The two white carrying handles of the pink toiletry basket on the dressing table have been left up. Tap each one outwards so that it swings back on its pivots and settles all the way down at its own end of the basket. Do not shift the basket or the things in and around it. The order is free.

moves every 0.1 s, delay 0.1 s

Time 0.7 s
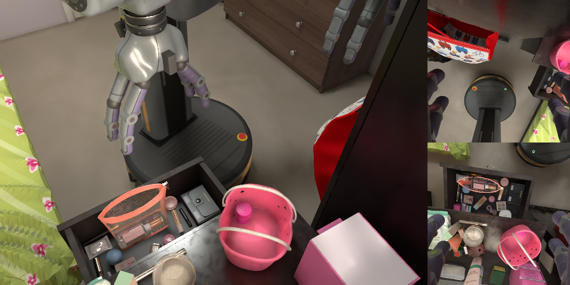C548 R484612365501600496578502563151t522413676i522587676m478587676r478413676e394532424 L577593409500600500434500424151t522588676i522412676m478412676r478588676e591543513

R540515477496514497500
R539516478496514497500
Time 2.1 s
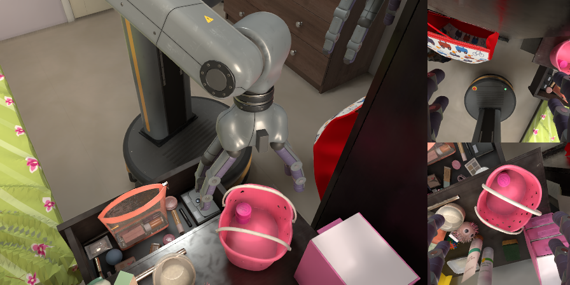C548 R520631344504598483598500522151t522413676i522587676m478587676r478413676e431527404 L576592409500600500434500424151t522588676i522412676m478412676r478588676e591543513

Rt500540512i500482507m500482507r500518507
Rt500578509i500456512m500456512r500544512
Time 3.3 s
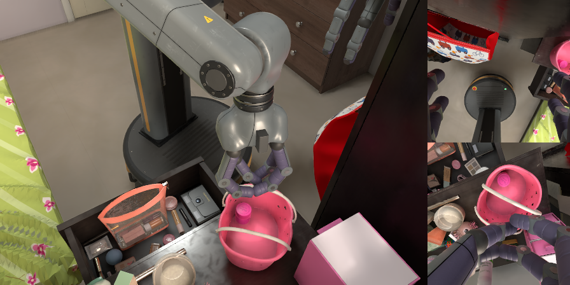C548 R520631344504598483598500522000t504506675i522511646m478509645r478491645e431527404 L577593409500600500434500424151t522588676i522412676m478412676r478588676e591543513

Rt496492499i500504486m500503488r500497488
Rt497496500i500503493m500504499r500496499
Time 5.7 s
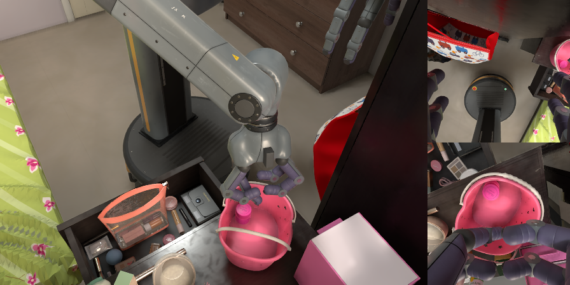C548 R525652345507596472597499522000t500500676i522514630m478513630r478487630e436533398 L576593409500600500434500424151t522588676i522412676m478412676r478588676e591543513

R490500469487500498500
R492497474489500498500e499496503
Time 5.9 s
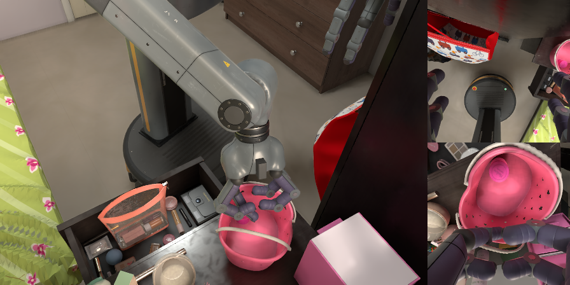C548 R523652338509593464597500522000t500500676i522514630m478513630r478487630e436532399 L576592409500600500434500424151t522588676i522412676m478412676r478588676e591543513

R493499478491500498500
R493504479494500499500
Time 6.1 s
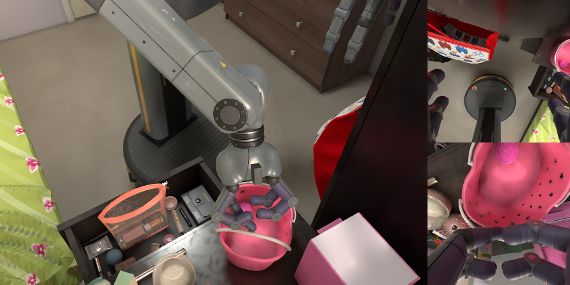C548 R521651333510590458597499522000t500500676i522514630m478513630r478487630e435532399 L577592409500600500434500424151t522588676i522412676m478412676r478588676e591543513

R495508481496500500500
R495511483
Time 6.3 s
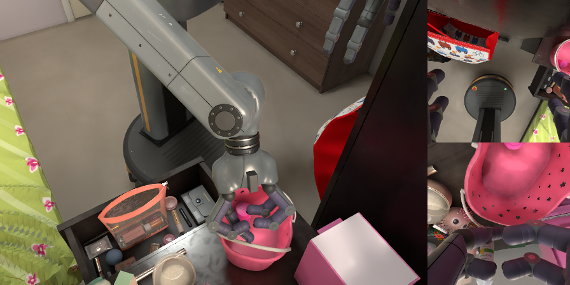C548 R520653328510589455597500522000t500500676i522514630m478513630r478487630e436533398 L576592409500600500434500424151t522588676i522412676m478412676r478588676e591543513

R497512486
R497512490
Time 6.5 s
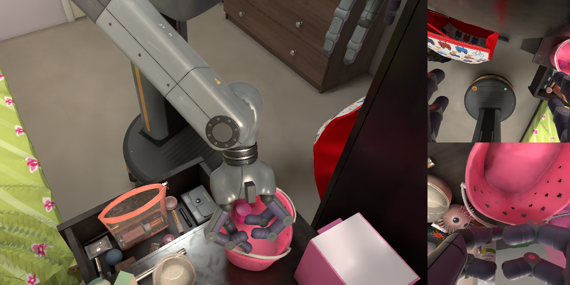C548 R519656325510589455597500522000t500500676i522514630m478513630r478487630e437535396 L577593409500600500434500424151t522588676i522412676m478412676r478588676e591543513

R498511493
R498509496
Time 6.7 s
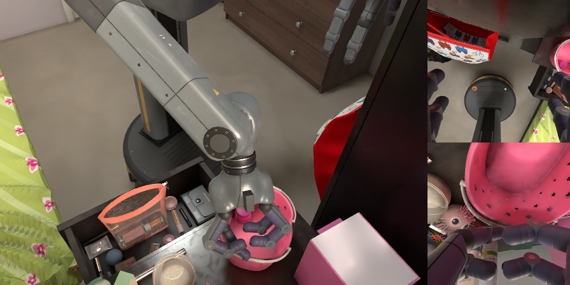C548 R519658323510589455597500522000t500500676i522514630m478513630r478487630e438537395 L576592409500600500434500424151t522588676i522412676m478412676r478588676e591543513

R499505498
hold
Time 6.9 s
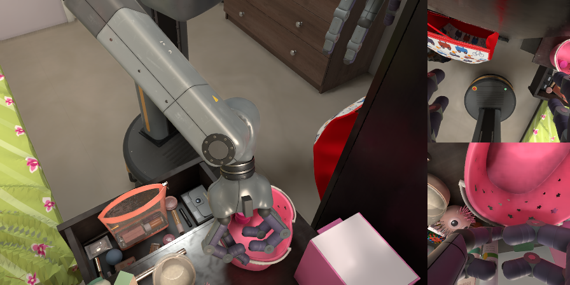C548 R518660322510588455597500522000t500500676i522514630m478513630r478487630e439537395 L577593409500600500434500424151t522588676i522412676m478412676r478588676e591543513

hold
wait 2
R500489501501500500500
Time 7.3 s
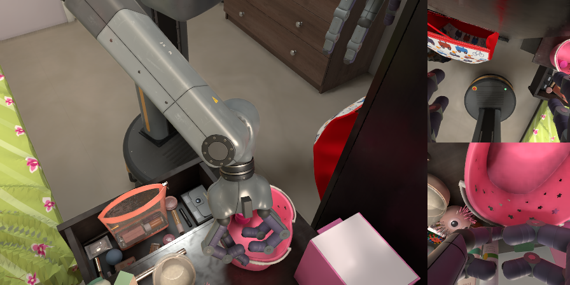C548 R518660322510588454597500522000t500500676i522514630m478513630r478487630e439537395 L576592409500600500434500424151t522588676i522412676m478412676r478588676e591543513

R500477502502500500500
R500465508504500500500
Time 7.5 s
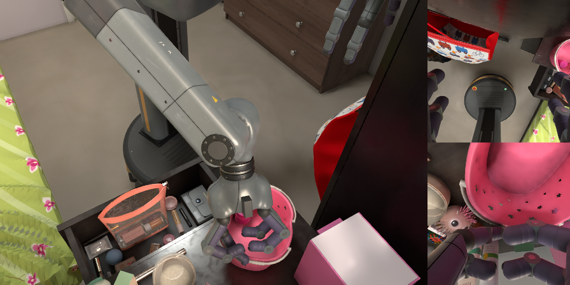C548 R518657322510589455597500522000t500500676i522514630m478513630r478487630e436536396 L577593409500600500434500424151t522588676i522412676m478412676r478588676e591543513

R500459515505500501500
R500457523505500501500
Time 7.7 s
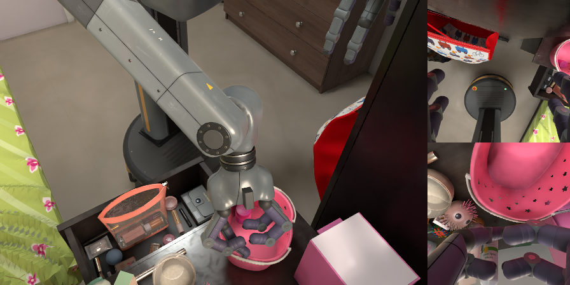C548 R518648325510590458597499522000t500500676i522514630m478513630r478487630e431534398 L576593409500600500434500424151t522588676i522412676m478412676r478588676e591543513

R499459530504500501500
R498462534503500501500
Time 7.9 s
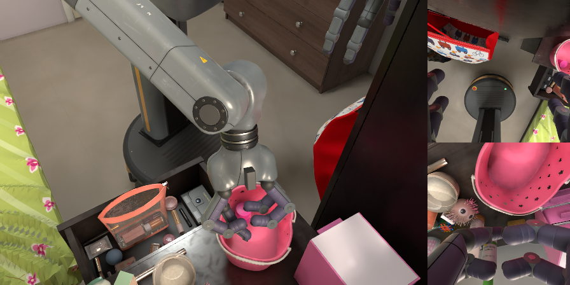C548 R518639331510592461597499523000t500500676i522514630m478513630r478487630e427531402 L577593409500600500434500424151t522588676i522412676m478412676r478588676e591543513

R499466535503500501500
R499474530
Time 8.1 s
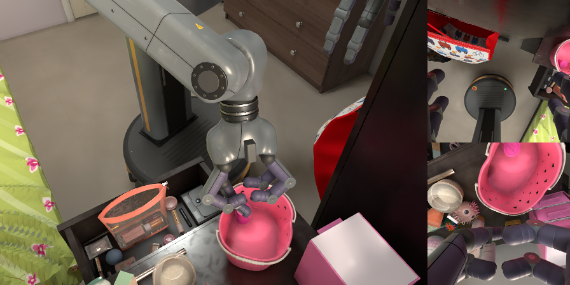C548 R518631338510592463597499523000t500500676i522514630m478513630r478487630e423528406 L577592409500600500434500424151t522588676i522412676m478412676r478588676e591543513

R499483522
R499492511
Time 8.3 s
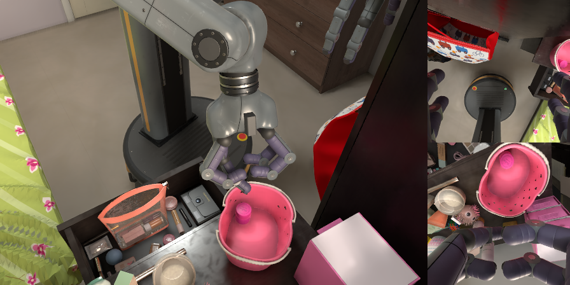C548 R518626344510593463597499523000t500500676i522514630m478513630r478487630e420526409 L576592409500600500434500424151t522588676i522412676m478412676r478588676e591543513

R500498503
hold
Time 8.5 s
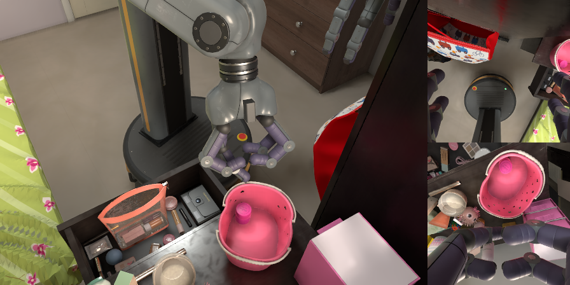C548 R517625346509593464597499523000t500500676i522514630m478513630r478487630e420526409 L576592409500600500434500424151t522588676i522412676m478412676r478588676e591543513

hold
Ri500500501
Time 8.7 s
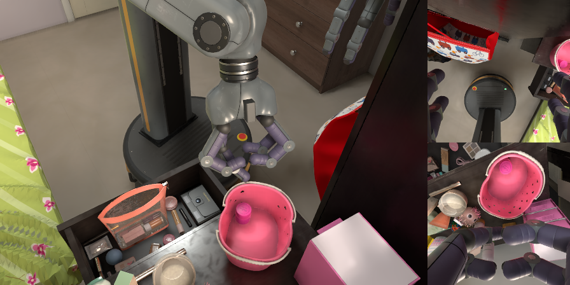C548 R518625346509593464597499523000t500500676i522514630m478513630r478487630e420526409 L576593409500600500434500424151t522588676i522412676m478412676r478588676e591543513

R500499501t503487505i500504513m500504513r500496513
Rt509461509i500523536m500523536r500477536
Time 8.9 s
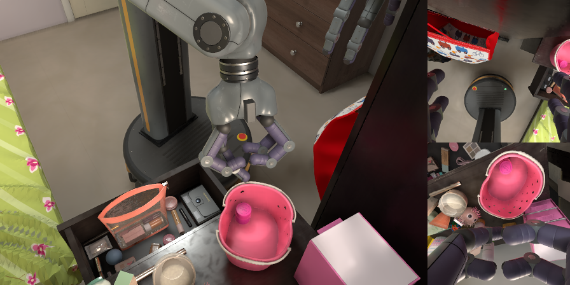C548 R518625346509593464597499523000t501498677i522514633m478514633r478486633e420526409 L576592409500600500434500424151t522588676i522412676m478412676r478588676e591543513

Rt515434506i500554545m500554545r500446545
Rt515431497i500567531m500568531r500432531
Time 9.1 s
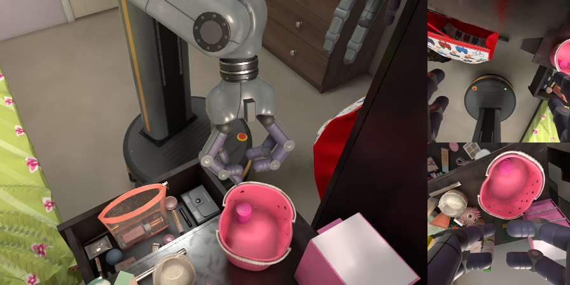C548 R518625346509593464597499523053t509463685i522535665m478535665r478465665e420526409 L576592409500600500434500424151t522588676i522412676m478412676r478588676e591543513

Rt512451492i500551511
Rt507474492i500526499m500527499r500473499
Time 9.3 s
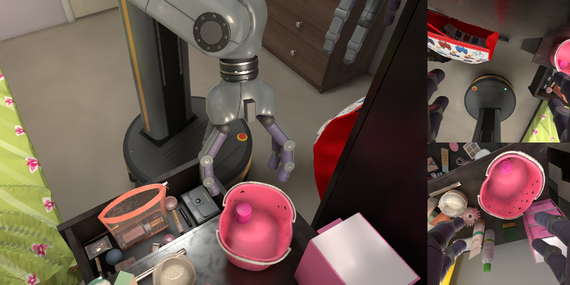C548 R518625346509593464597499523138t518422680i522579678m478579678r478421678e420526409 L577592409500600500434500424151t522588676i522412676m478412676r478588676e591543513

Rt504490496m500508498
hold
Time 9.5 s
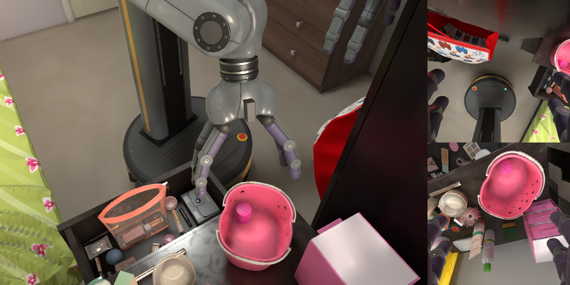C548 R518625346509593464597499523151t521413676i522586676m478587676r478413676e420526409 L577592409500600500434500424151t522588676i522412676m478412676r478588676e591543513

hold
hold
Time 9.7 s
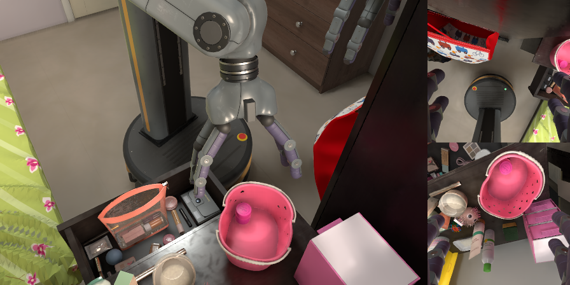C548 R518625346509593464597499523151t522412676i522587676m478587676r478412676e420526409 L577592409500600500434500424151t522588676i522412676m478412676r478588676e591543513

hold
hold
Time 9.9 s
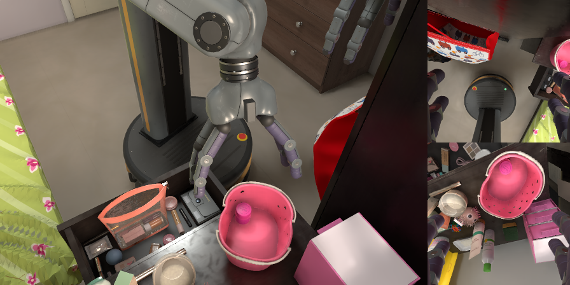C548 R518625346509593464597499523151t522412676i522587676m478587676r478412676e420526409 L577592409500600500434500424151t522588676i522412676m478412676r478588676e591543513

hold
hold
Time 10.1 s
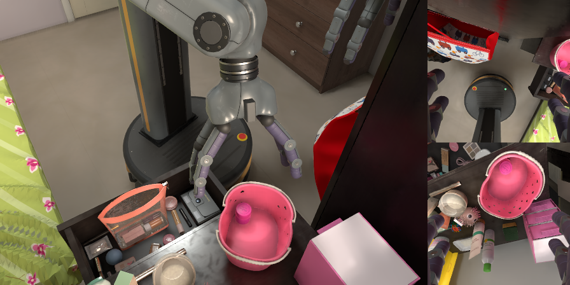C548 R518625346509593464597499523151t522412676i522587676m478587676r478412676e420526409 L577592409500600500434500424151t522588676i522412676m478412676r478588676e591543513

hold
hold
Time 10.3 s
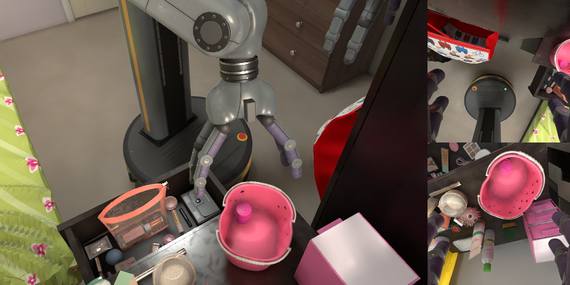C548 R518625346509593464597499523151t522412676i522587676m478587676r478412676e420526409 L577592409500600500434500424151t522588676i522412676m478412676r478588676e591543513

hold
hold
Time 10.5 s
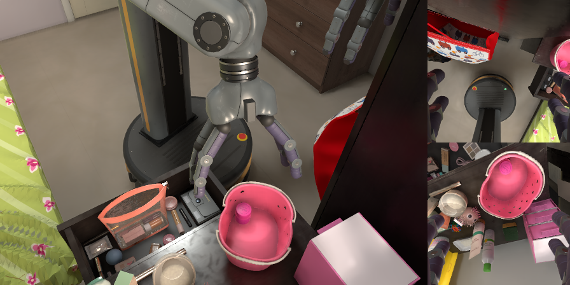C548 R518625346509593464597499523151t522412676i522587676m478587676r478412676e420526409 L577592409500600500434500424151t522588676i522412676m478412676r478588676e591543513

done
